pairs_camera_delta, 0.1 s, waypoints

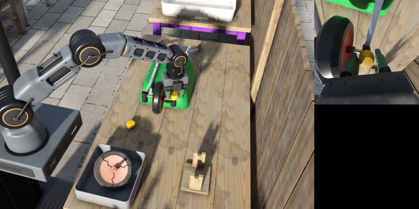R 70 -41 1329, 0 74 68, 98 -14 15, 44. Camera 1026, 1 -74 -68

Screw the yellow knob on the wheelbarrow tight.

position x=+0 y=-1 z=+0 rotation rx=+0.3 ry=-29.2 rz=-26.9
